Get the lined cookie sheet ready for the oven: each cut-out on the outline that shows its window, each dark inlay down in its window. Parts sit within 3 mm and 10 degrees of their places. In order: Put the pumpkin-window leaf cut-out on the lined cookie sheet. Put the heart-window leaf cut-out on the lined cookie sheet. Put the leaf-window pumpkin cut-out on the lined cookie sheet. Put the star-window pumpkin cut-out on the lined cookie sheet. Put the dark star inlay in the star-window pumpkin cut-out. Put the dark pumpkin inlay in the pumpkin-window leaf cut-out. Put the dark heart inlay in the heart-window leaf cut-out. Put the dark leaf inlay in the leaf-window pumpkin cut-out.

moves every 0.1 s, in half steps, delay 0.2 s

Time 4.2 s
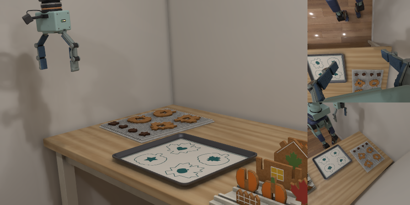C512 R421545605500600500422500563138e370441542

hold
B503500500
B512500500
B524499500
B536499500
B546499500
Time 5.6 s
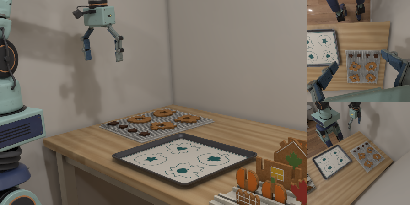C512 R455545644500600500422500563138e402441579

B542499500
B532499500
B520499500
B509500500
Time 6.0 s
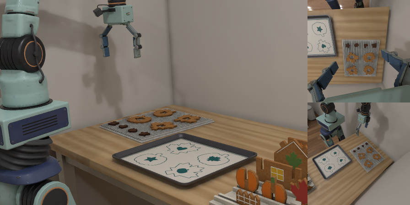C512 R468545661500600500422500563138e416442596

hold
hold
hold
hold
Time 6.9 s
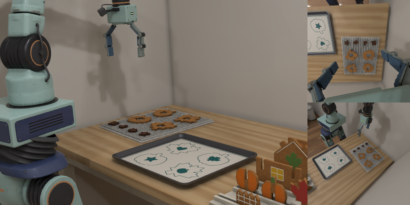C512 R471545663500600500422500563138e420442601

R545584503
R546588505
R546588505
R545590506
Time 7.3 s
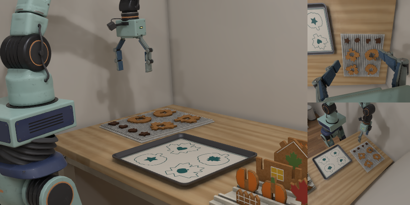C512 R479560664500600499422500563126e427446609

R545588506
R545588506
R544590505
R541588505
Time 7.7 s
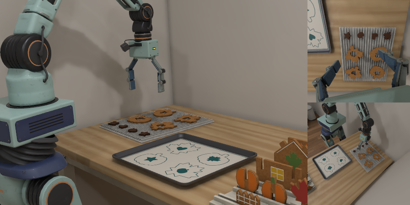C512 R489580665500600499422500563126e438455620

R538582503501498498500
R530570503
R518548503
R509530502
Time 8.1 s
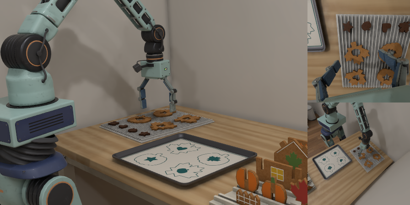C512 R498599666500600499422500562126e449467627

R503512500
R501504498
hold
hold
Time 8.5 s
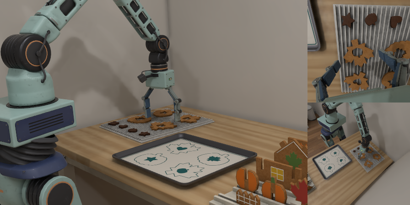C512 R501606667500600500421500562126e453473630

R498516499502502501500
R500528497502506501500
R501526498
R502512501
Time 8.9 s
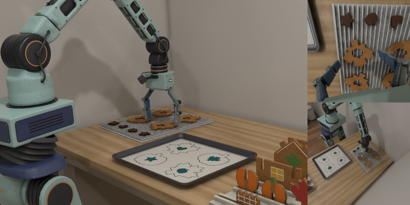C512 R500608667500600500422500562126e454473630

R500504500
hold
R498502499500500500480
hold
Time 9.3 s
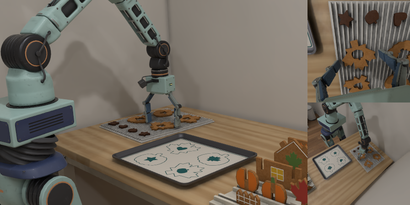C512 R501611666500600501423499564126e455475631

hold
hold
hold
hold
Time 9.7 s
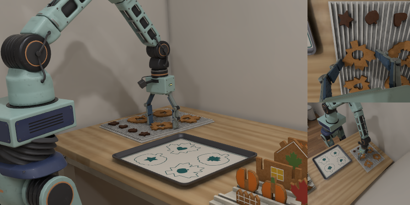C512 R500611666500600501423499564109e455475631

hold
hold
hold
hold
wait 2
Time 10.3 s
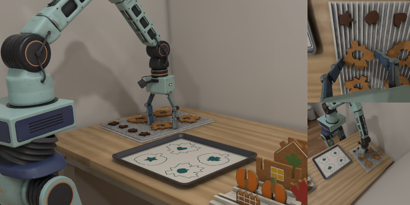C512 R500611666500600501423499564106e455475631

hold
R500498500
R500492500
R502478501
R500470500
R500478500
hold
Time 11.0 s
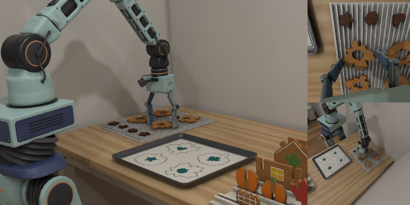C512 R500610666500600501423499564106e455474630

hold
hold
R502496487500504500500
R504492468500508500500
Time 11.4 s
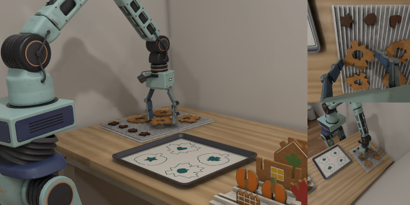C512 R500607666500600501423499564106e454472629

R509490437500514500500
R511490408500518500500
R513492395500518500500
R514494391499518502500
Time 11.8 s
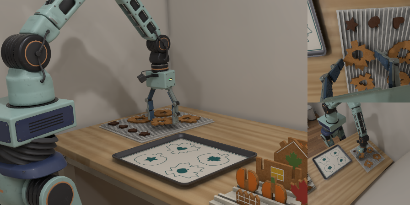C512 R501605659500600501427500568106e454470626

R513496388499520502500
R514496388500520500500
R512498390498520499500
R514500391497518500500
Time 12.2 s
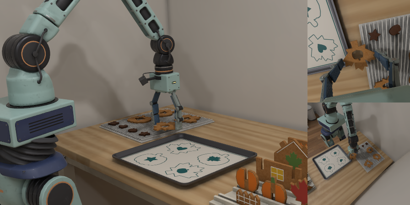C512 R504604636500600501438499578106e457464614

R515500389499518502500
R515500389499520502500
R512502390498520499500
R514504391498520499500
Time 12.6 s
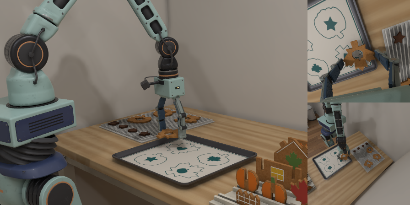C512 R507604611500600501449499586106e460461602

R512504390499520502500
R515506386499520502500
R514508391498518499500
R513510392498518499500
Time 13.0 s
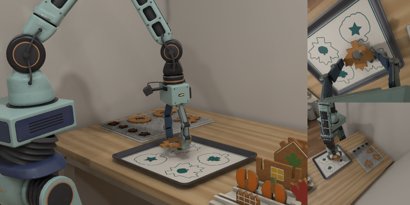C512 R510604587500600500463499593106e464460590

R510512403500520500500
R510516416500520500500
R507518443498516499500
R504516468498510499500
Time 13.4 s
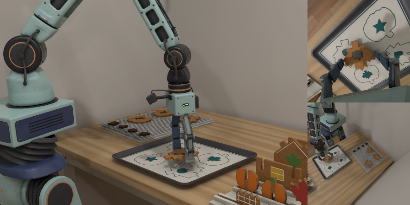C512 R512607564500600501477499597106e468463578

R501508488
hold
R500500500
hold
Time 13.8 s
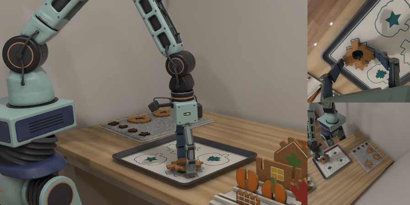C512 R513610556500600501485499599106e471465573

hold
hold
R499506502500502500500
R498512503
R499514504500502500500
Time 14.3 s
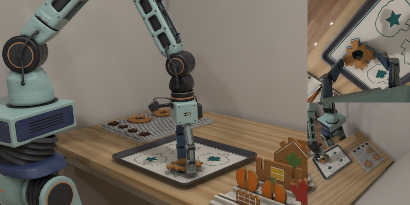C512 R513610556500600500485500599106e471466573

R500512503
R499510502
R500506500500500500512
R500502500
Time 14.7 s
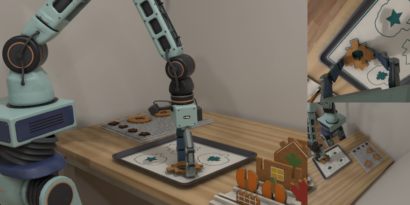C512 R513612556500600500486500599106e472467573

hold
hold
hold
hold
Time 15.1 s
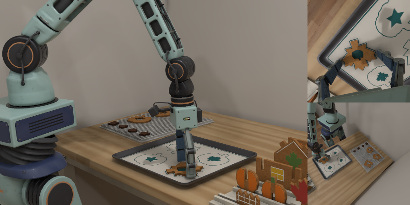C512 R513613556500600500486500599118e472468573

R500492500
R500484500
R500476500e489486512
R501472506500500500508
R505474534
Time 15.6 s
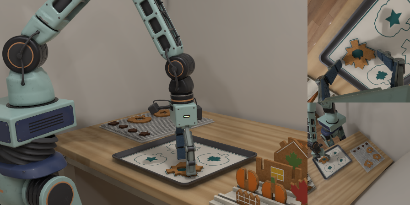C512 R513612556500600500486500599118e471466574

R507480565
R508488590
R510490604
R510492610500498500500
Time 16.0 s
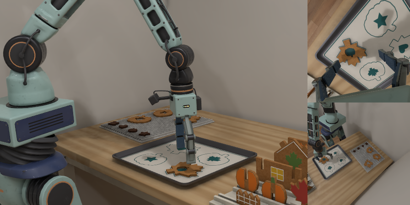C512 R514606566500600500486500599126e468463580

R510496610
R510498610
R512498608
R510498610502498501500
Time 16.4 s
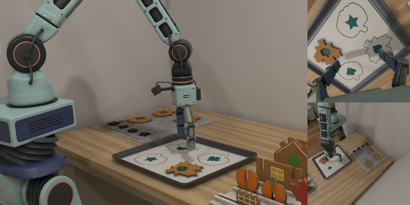C512 R516605589500600500486500599126e466463594

R510498610
R510498610
R509500609
R510502610
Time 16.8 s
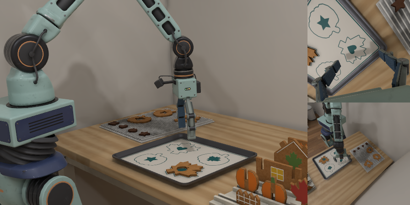C512 R519604610500600500485500599126e464466607

R512502608
R510500610501498498500
R509502609
R510504610
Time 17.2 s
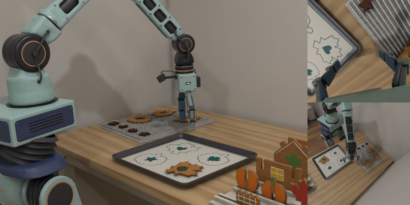C512 R521604637500600500485500599126e462472619

R512504611
R512506608
R510508604502498501500
R510510597
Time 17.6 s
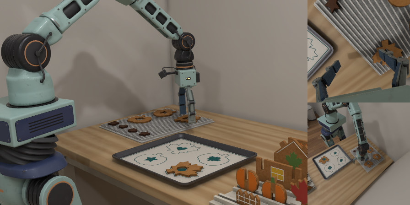C512 R524605661500600499484500599126e461480630

R508512583
R505512556
R503510532
R502506514
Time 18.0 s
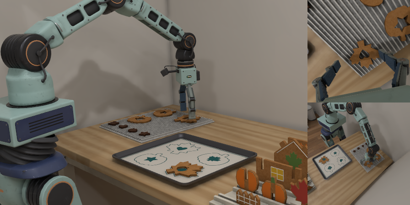C512 R525607680499600499483501599126e461493638

hold
hold
hold
R504508501501498498500
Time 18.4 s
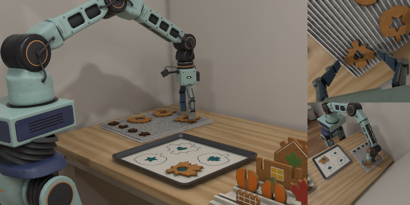C512 R526608683499600500483500599126e462497640

R506516502501496498500
R504516501
R502510501
R500504500
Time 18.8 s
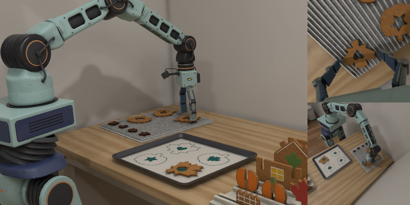C512 R526610683500600500481500598126e462498640

R500502500
R500502500500500500480
hold
hold
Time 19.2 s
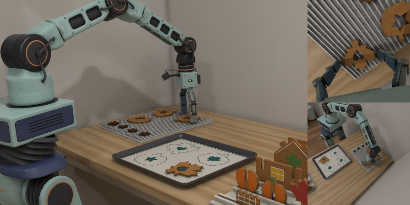C512 R527611684500600501481500598126e463499640

hold
hold
hold
hold
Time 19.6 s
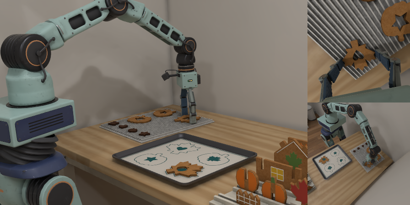C512 R527611684500600501481499598109e463499640

hold
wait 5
R500498500
R500492500
R500478500
